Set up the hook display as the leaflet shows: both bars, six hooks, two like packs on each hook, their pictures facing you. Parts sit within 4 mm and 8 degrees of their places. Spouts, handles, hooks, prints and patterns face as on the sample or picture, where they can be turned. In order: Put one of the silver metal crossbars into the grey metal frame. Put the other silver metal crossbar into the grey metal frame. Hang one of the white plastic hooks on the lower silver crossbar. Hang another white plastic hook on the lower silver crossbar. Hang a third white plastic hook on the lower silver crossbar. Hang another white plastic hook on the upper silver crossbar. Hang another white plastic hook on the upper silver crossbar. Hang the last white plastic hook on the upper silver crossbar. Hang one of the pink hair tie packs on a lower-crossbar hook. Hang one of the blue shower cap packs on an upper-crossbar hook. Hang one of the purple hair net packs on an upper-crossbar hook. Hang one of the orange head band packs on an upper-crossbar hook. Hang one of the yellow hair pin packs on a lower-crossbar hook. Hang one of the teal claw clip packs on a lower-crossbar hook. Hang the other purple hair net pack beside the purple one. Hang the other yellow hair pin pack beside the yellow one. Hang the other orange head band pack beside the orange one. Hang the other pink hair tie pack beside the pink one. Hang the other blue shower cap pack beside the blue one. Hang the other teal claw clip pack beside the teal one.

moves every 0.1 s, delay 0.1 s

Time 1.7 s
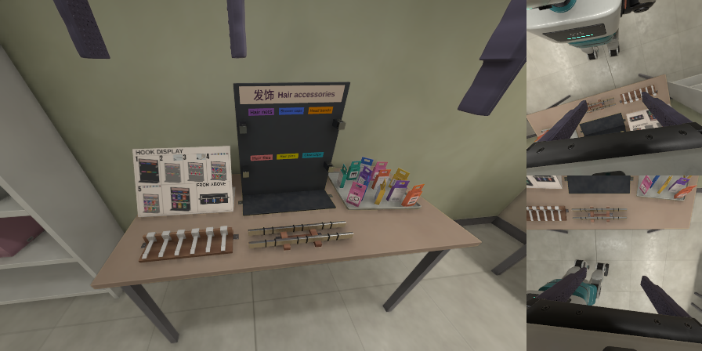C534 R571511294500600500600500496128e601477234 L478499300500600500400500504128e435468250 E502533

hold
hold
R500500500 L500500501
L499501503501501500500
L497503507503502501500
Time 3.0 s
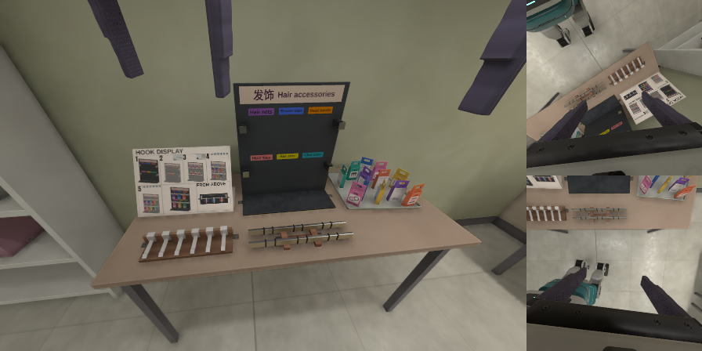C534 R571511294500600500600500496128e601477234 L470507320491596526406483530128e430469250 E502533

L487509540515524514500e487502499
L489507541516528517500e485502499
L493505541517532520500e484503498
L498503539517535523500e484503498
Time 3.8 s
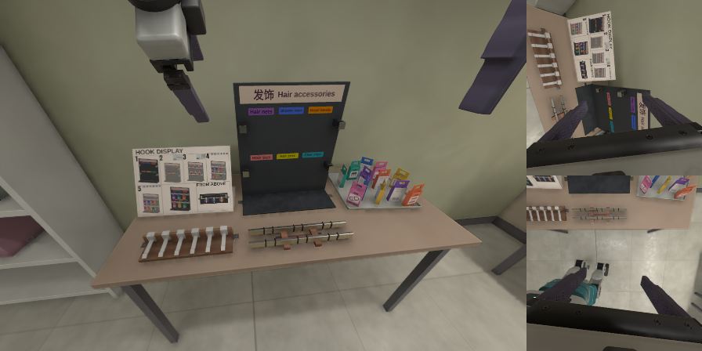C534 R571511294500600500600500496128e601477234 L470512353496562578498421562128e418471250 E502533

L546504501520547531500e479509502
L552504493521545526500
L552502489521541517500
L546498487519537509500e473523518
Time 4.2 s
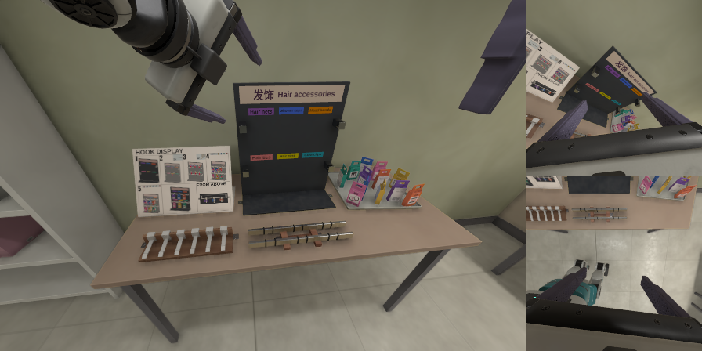C534 R571511294500600500600500496128e601477234 L491514352533540585562423512128e409475251 E502533

L538493487517533503500e470529522
L530492486516529499500e471533522
L522494483516527498500e472535520
L514497479516525498500e472537516
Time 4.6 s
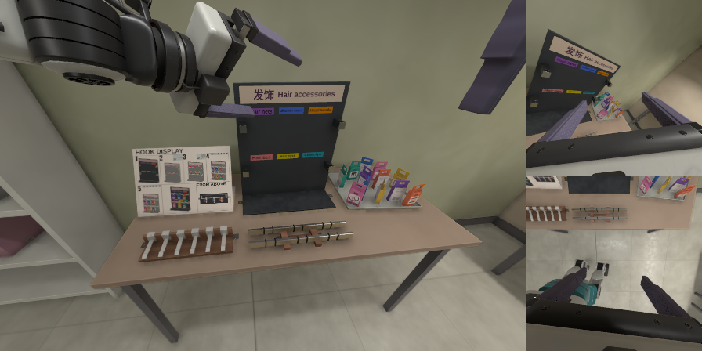C534 R571511294500600500600500496128e601477234 L507511346570521568559430461128e397487259 E502533

L506502475517524500500
L499510473517522502500
L494517472516521503500e477538504
L490524472516519505500e479537501
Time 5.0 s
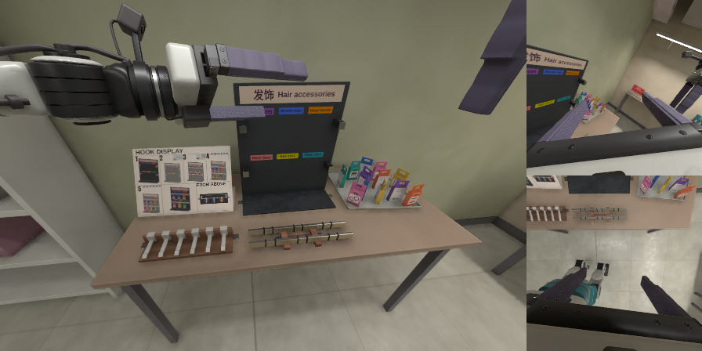C534 R571511294500600500600500496128e601477234 L508514334590508543540445427128e386503264 E502533

L485532473516517508500e481534497
L481538474515516510500e482532493
L478545475513514512500e484529490
L476550477512513513500e485528488
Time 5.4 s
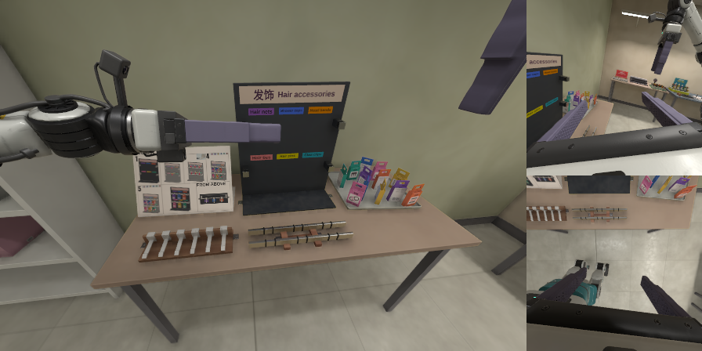C534 R571511294500600500600500496128e601477234 L501529322597512521524469408128e377518263 E502533

L473553479511512514500e487525487
L470555481510510516500e488523485
L468556482508509517500e490518484
L466556484506508517500e491515483
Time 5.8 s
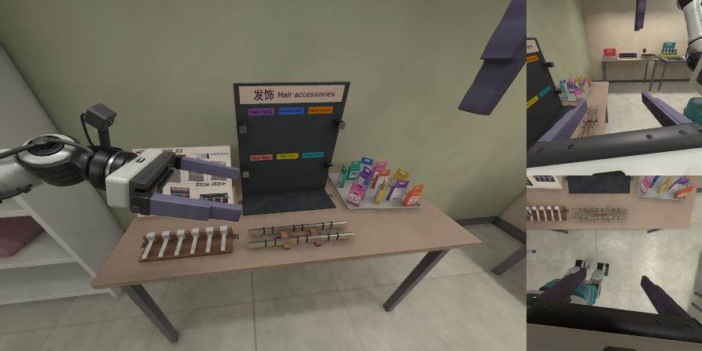C534 R571511294500600500600500496128e601477234 L488553313595531509513489401128e370531257 E502533

L464554485505507517500e492514483
L463551486504506517500e494512485
L464547487503505517500e495510486
L465543488502505516500e495507486
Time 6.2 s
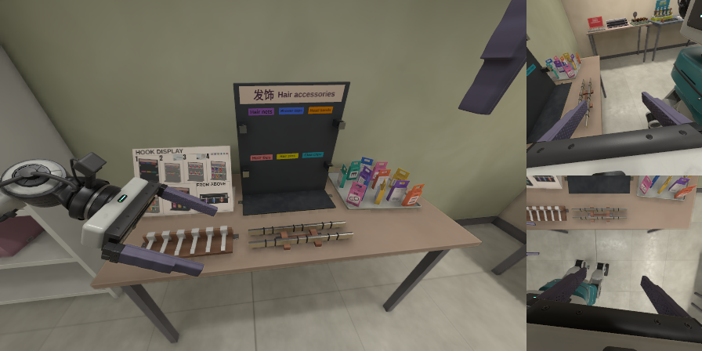C534 R571511294500600500600500496128e601477234 L472577307584554503504499400128e366537248 E502533

L466538488501504515500e496505487
L467533489500503513500e496505488
L470528490500503512500e497504490
L475523492500502510500e498503492
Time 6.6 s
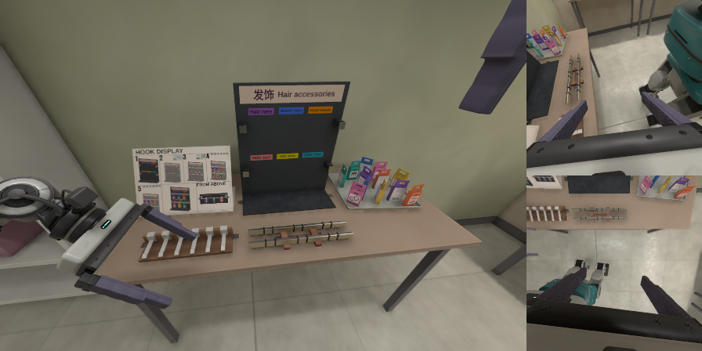C534 R571511294500600500600500496128e601477234 L457593301571570499498501400128e365540242 E502533

L480518493499501508500
L484513495499501507500
L489509497500501505500
L494505498
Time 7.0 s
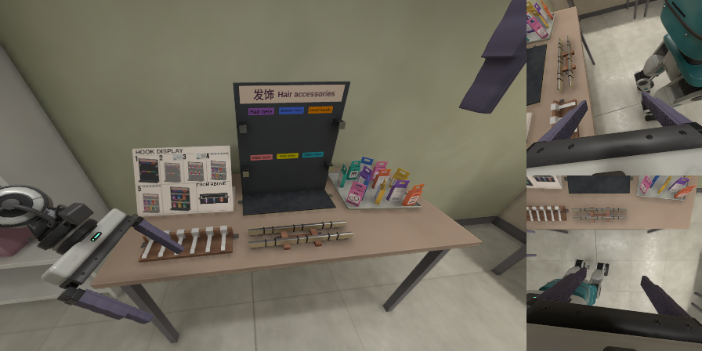C534 R571510294500600500600500496128e601477234 L448600299563578498496500400128e364541239 E502533

L498502499500500501500
hold
hold
hold
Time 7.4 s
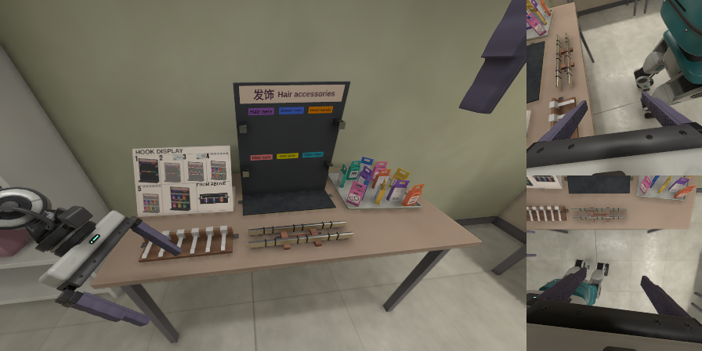C534 R571510294500600500600500496128e601477234 L447601298561579498496500400128e364541238 E502533

hold
R500500501501500500500
R502501504502501500500
R504502507504501500500
R506503510506502499500
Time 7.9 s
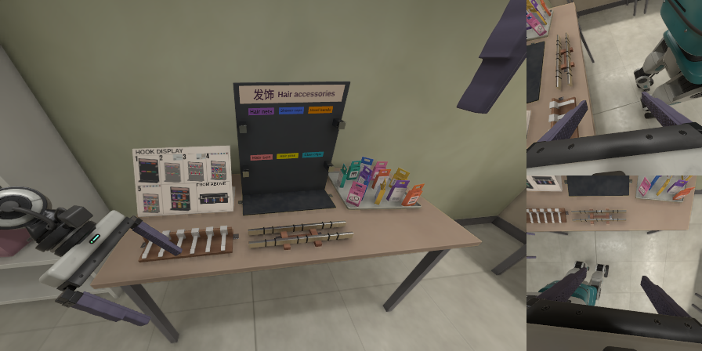C534 R571511295500600502600500495128e601477234 L447601298561579498496500400128e364541238 E502533

R508503514508502499500
R510503517509502499500
R513503520511503499500e507503491
R515503523514503499500e509503488
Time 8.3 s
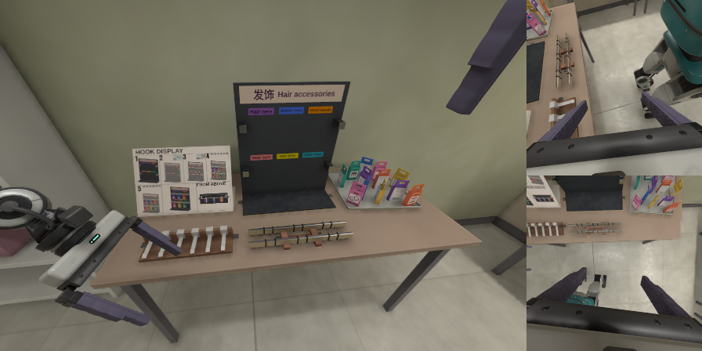C534 R575512302502599515600499492128e604478232 L447601298561579498496500400128e364541238 E502533

R516501526515502498500e511505488
R517499528517502498500e511507489
R518498530518501498500e512509487 L500500500
R518494531520500497500e513509486
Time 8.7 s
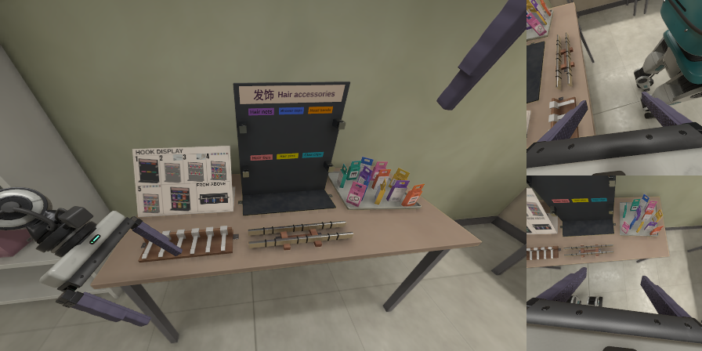C534 R583513314505592538599499488128e608480227 L447601298561579498496500400128e364541238 E502533

R517491531522499497500e514510486
R515488531523497496500e514513485
R512485530523495496500e514514486
R507481529524493496500e515515486
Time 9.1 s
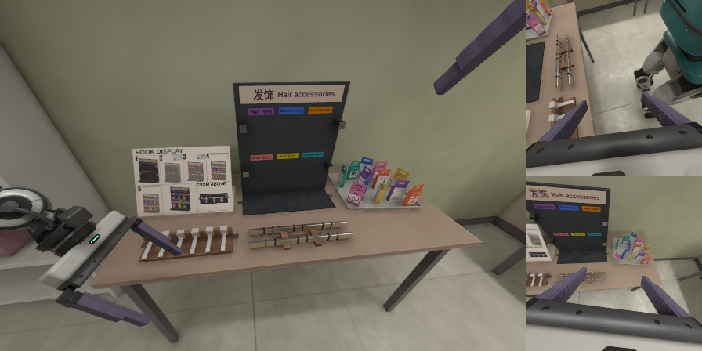C534 R590508328508574566600497491128e614485221 L447601298561579498496500400128e364541238 E502533

R501478526525491495500e516517486
R495476521526489494500e516519487
R490477516526487492500e515520487
R486482512524485489500e514520488
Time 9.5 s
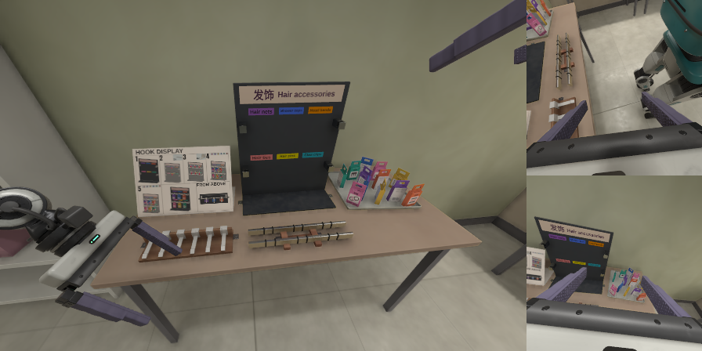C534 R589499339501544590599490504128e621492215 L447601298562579498496500400128e364541238 E502533

R484490508522483485500e512519489
R484501503520482480500e511519488
R483509499519482476500e511520489
R486513495519483474500e511522491
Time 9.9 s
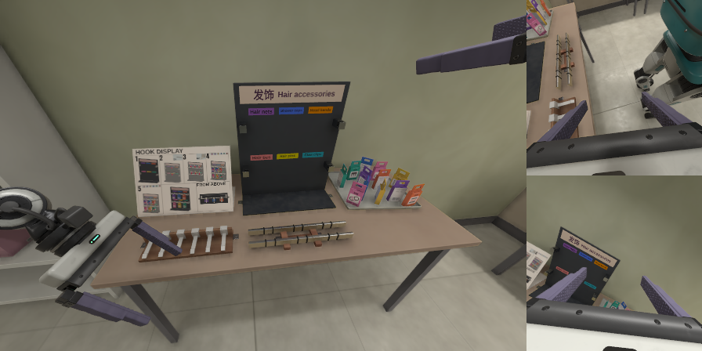C534 R582496341483515597589460522128e626501210 L447601298562579498496500400128e364541238 E502533

R493514494519486473500e512525492
R499513495519489473500e512528496
R500515497519491473500e512530500
R497519498518492473500e511530503
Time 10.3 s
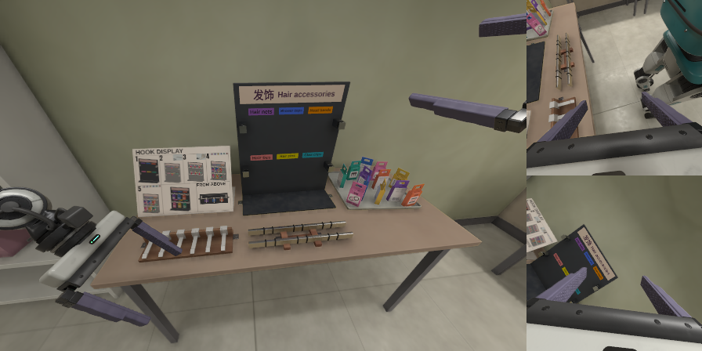C534 R580502339465497594559421519128e631512207 L447601298562579498496500400128e364541238 E502533

R490524497517492472500e510530505
R482528495517491472500e509530508
R473533493517488472500e507527512
R467537491517487471500e506524512
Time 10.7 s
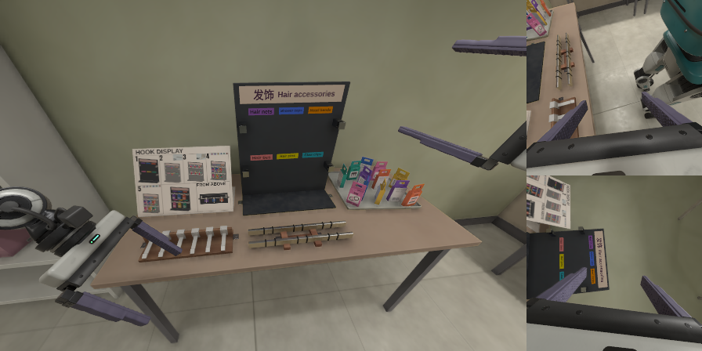C534 R573514337449491586518402500128e636526209 L447601298562579498496500400128e364541238 E502533

R463541488517486472500e504522515
R459544485516484472500e504521516
R458546482516483472500e503519517
R458548479516483473500
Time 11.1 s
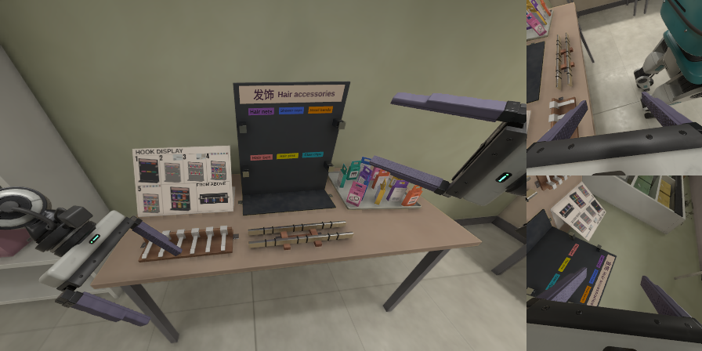C534 R556532331428497569478406473128e638536216 L447601298561579498496500400128e364541238 E502533

R459550477516482474500
R461550475516481475500e500516521
R465550474516480476500e499511521
R470549473516480477500e498506520
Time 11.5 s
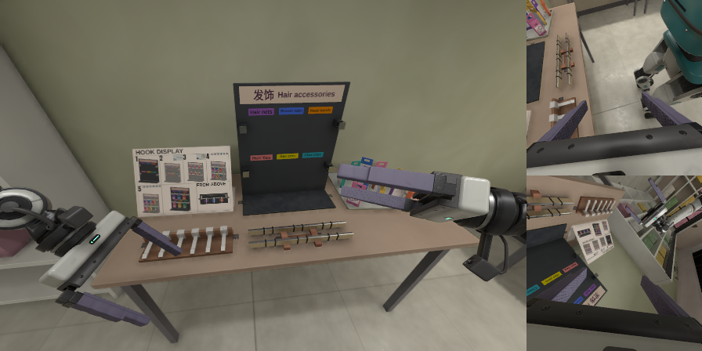C534 R538554321413513548457431442128e638545225 L447601298561579498496500400128e364541238 E502533

R475549473515480478500e497505519 Le500504500
R480547474514481479500e497504519
R485544476513482481500e497503517
R489542477512482482500e497503516
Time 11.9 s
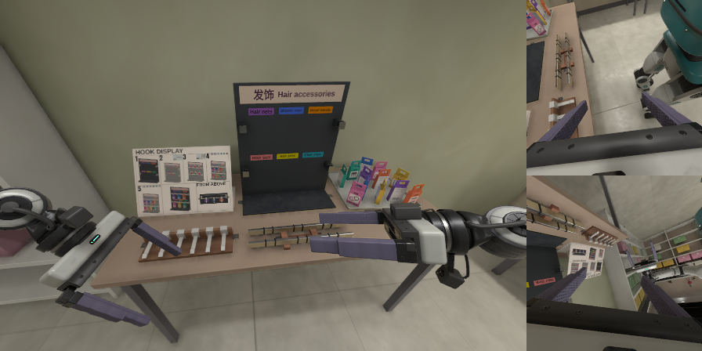C534 R527575309410534527461462416128e637547233 L447601298561579498496500400128e364541238 E502533

R493539479511483484500e496502516
R496535482510485485500e496502514
R499531485509486486500e496499514
R501527487508487488500
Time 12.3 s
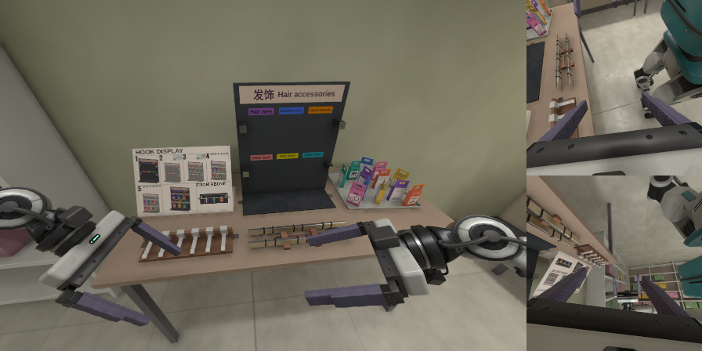C534 R524592300415552512477485404128e635548240 L447601298561579498496500400128e364542238 E502533

R502522490507489490500
R502519492505491492500
R503514494504493494500e498499506
R503510496503495495500e499495505
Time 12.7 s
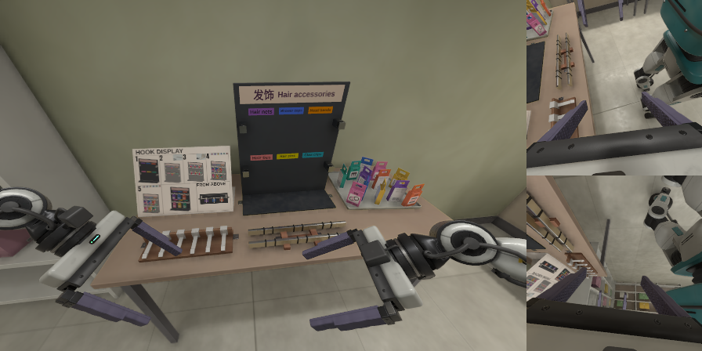C534 R525602296422563504492497400128e634548244 L447601298561579498496500400128e364541238 E502533

R501506497502497497500e499498503
hold
R500501500
hold
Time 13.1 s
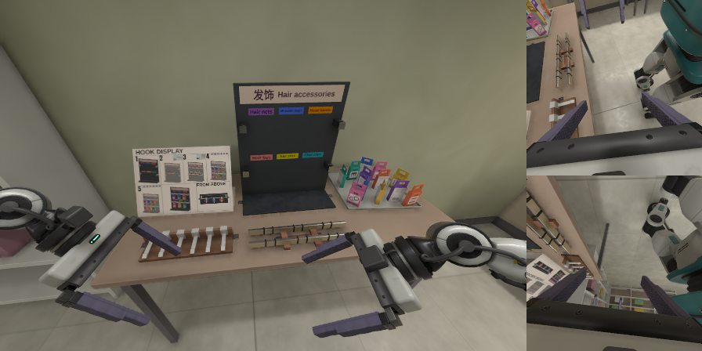C534 R526604295424565503496500400128e634547246 L447601298561579498496500400128e364541238 E502533

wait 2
B500500497
B500500488
B500500475
R501500500 B500500463
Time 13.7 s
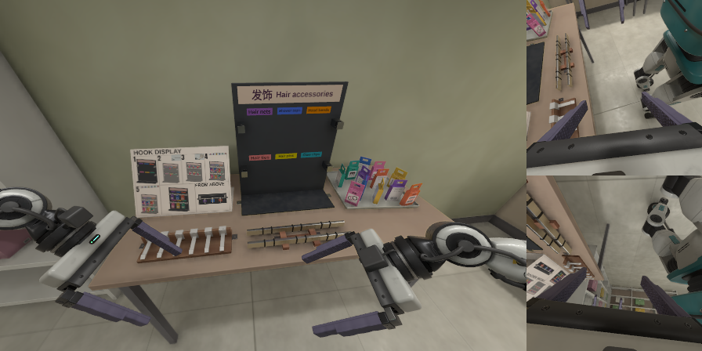C534 R526604295424565503496500400128e634547246 L447601298562579498496500400128e364541238 E502533

L501500500 B500500452
R501500499 B500500443
L501500501 B500500436
B500500431
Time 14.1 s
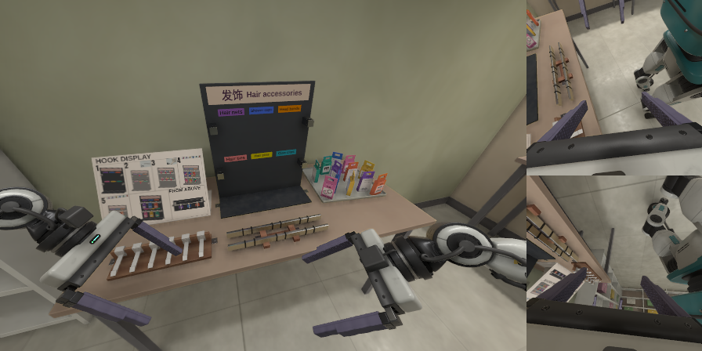C534 R526604295424565503496500400128e634547245 L448601298562579498496500400128e364541238 E502533

B500500427
B500500425
B500500426
B500500429
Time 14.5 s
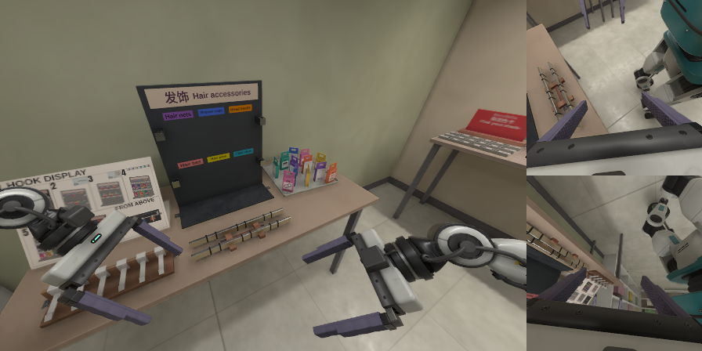C534 R526604295424565503496500400128e634547245 L448601299561579498496500400128e364541238 E502533

R500500500 B500500434
B500500440
B500500449
B500500459
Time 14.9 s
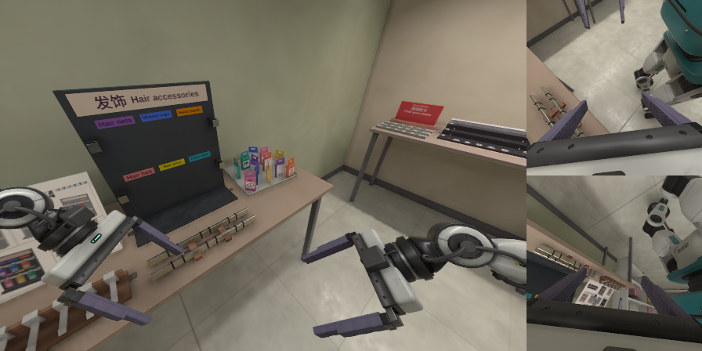C534 R526604295424565503496500400128e634547245 L448601298561579497496500400128e364541238 E502533

L499500499 B500500470
B500500481
R499500501
L499500500 B506500500
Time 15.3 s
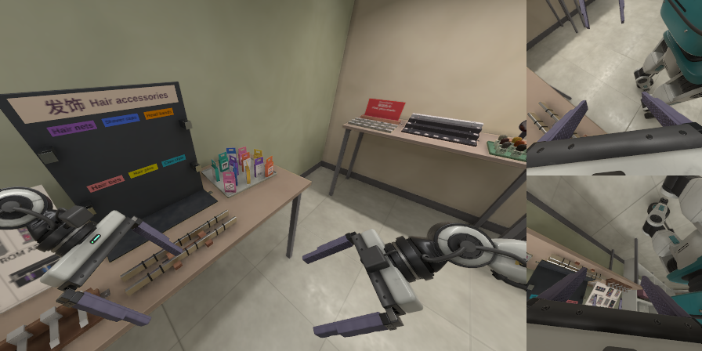C534 R526604295424565503496500400128e634547245 L448601298561579498496500400128e364541238 E502533

B516500501
B527500500
B537500500
B546500500
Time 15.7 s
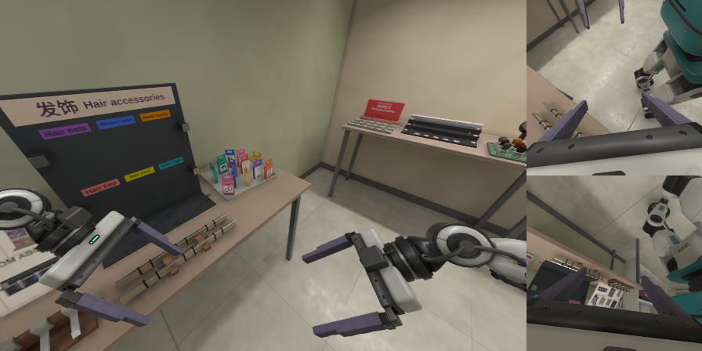C534 R526604295424565503496500400128e634547246 L447601298561579498496500400128e364542238 E502533

B553500500
B558500500
B562500500
B565500500
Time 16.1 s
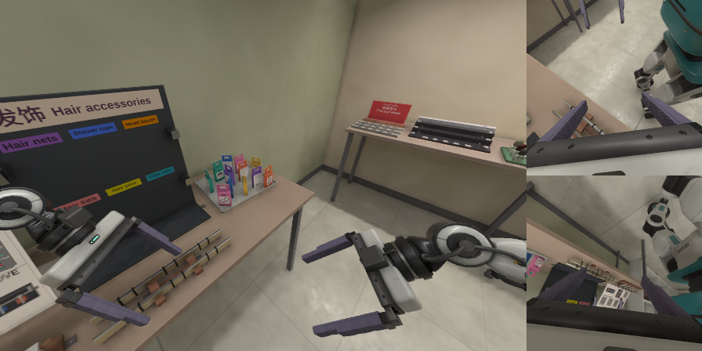C534 R526604295424565503496500400128e634547246 L447601298561579498496500400128e364541238 E502533

B566500500
B564500500
B561500500
B556500500
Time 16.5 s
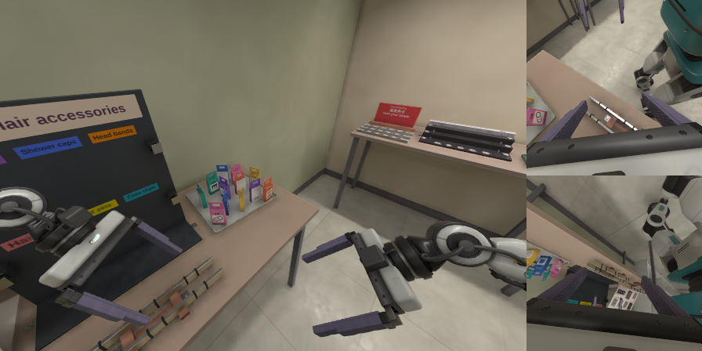C534 R526604295424565503496500400128e634547245 L447601298561579498496500400128e364541238 E502533

B550500500
B543500500
B535500500
B525500500
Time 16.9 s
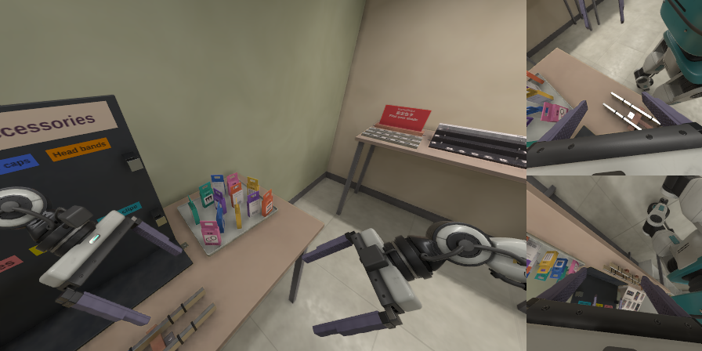C534 R526604295424565503496500400128e634547245 L447601298561579498496500400128e364541238 E502533

B514500500
B505500501
B500500507
B499500517
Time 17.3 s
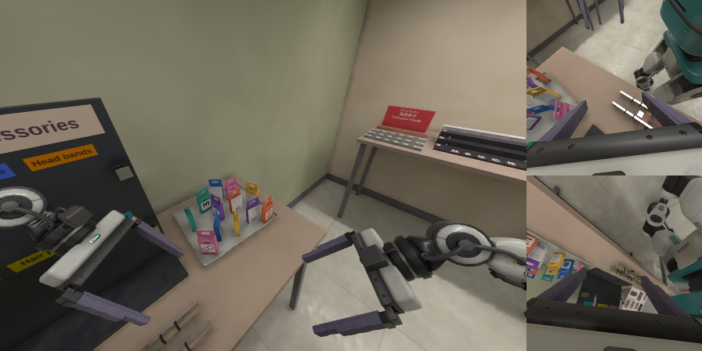C534 R526604295424565503496500400128e634547246 L447601298561579498496500400128e364541238 E502533

B500500528
R499500500 B500500538
L499500500 B500500547
B501500555
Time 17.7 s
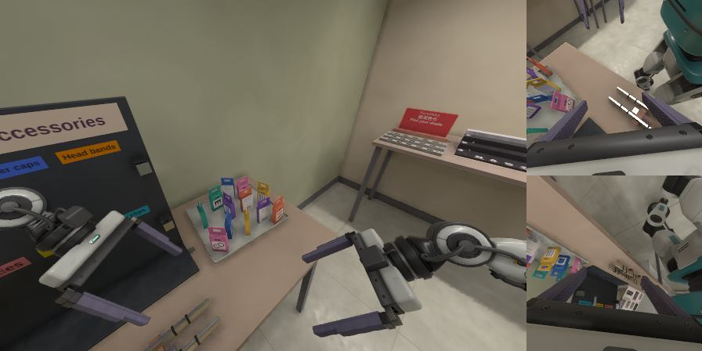C534 R526604295424565503496500400128e634547246 L447601298561579498496500400128e364541238 E502533

B501500562
R499500501 L500500500 B500500568
B500500573
B500500575
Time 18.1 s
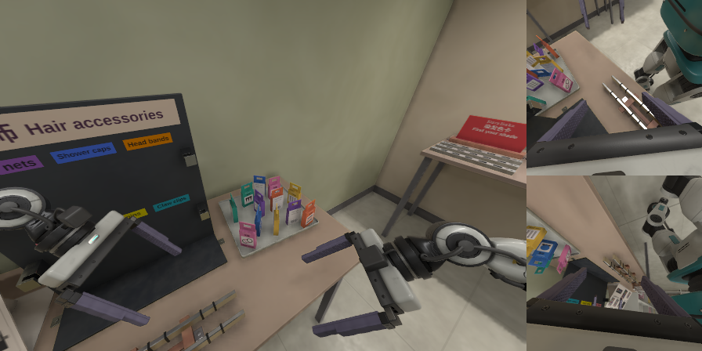C534 R525604295424565503496500400128e634547246 L447601298561579498496500400128e364541237 E502533

B500500576
B500500577
B500500575
B500500572
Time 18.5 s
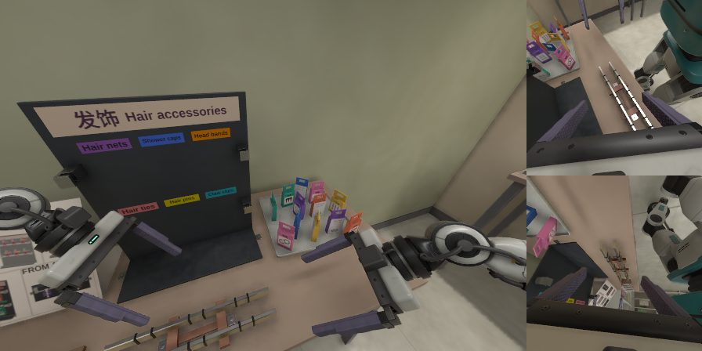C534 R525604295424565503496500400128e634547246 L447601298562579498496500400128e364541237 E502533

B500500567
B500500562
B500500555
B500500546
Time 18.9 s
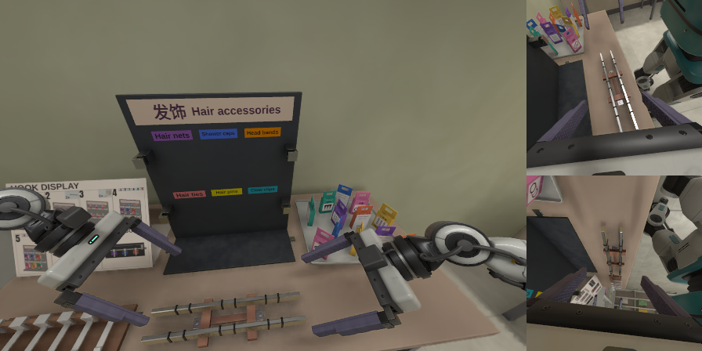C534 R525604295424565503496500400128e634547246 L447601298562579498496500400128e364541237 E502533

R501500500 B500500537
B500500527
B500500517
R501500500 L501500501
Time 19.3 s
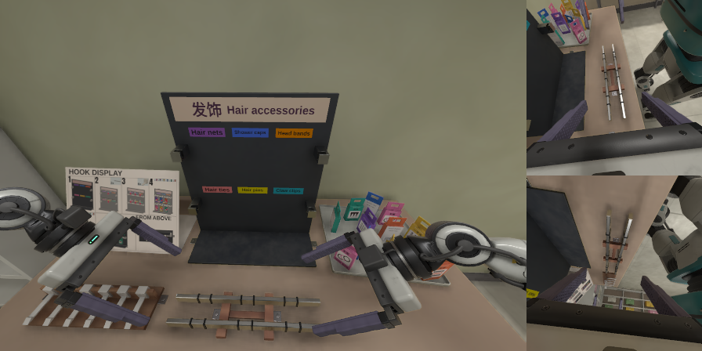C534 R526604295424565503496500400128e634547246 L447601298562579498496500400128e364542237 E502533

hold
hold
hold
hold
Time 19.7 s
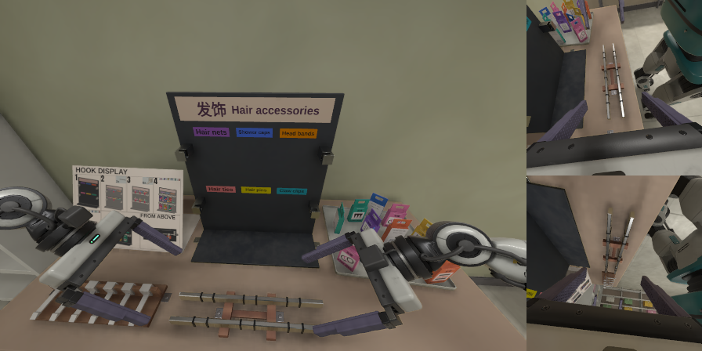C534 R526604295424565503496500400128e634547246 L447601298561579498496500400128e364541238 E502533

R501507498500500500460 L501507499500500500460
R502516496500500500460 L502516497500500500460
R503529493500501500460 L503529493500501500460
R504540489 L503541491
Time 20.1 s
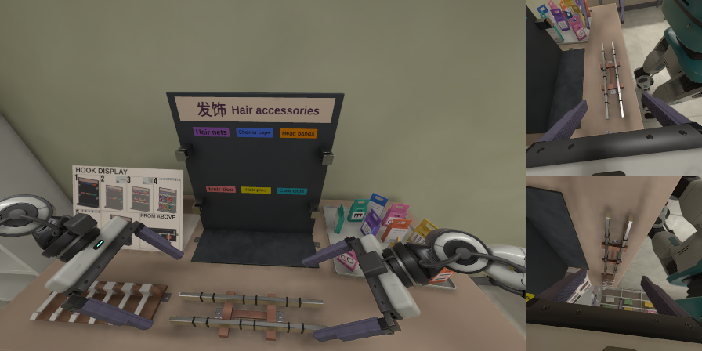C534 R526609294424565503496500400128e634548245 L448606297561579498496500400119e364542238 E502533

R504542488500501500460 L504543491500501500460
R504538490500501499460 L503537492500501500460
R502526494500500499460 L502525495500500500460
R501513496500500500460 L501512497500500500460
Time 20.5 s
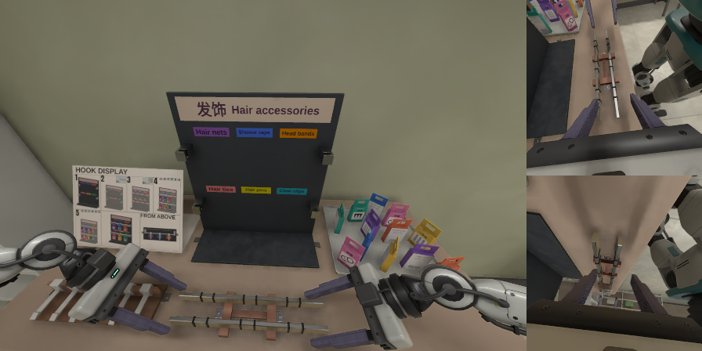C534 R528626289425566504494500400067e634553244 L450623294562579496494500400064e364544240 E502533

R501505499500500500469 L500504499500500500473
hold
R500500500
hold
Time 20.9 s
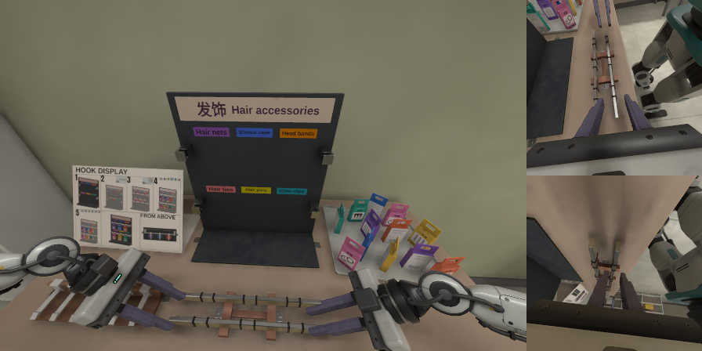C534 R528628289425566504495500400026e633555244 L450625293562578496494500400039e364545241 E502533

L500500500
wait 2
R500503500 L500503500
R500507501 L500507500
R500513501 L500513500501500500500
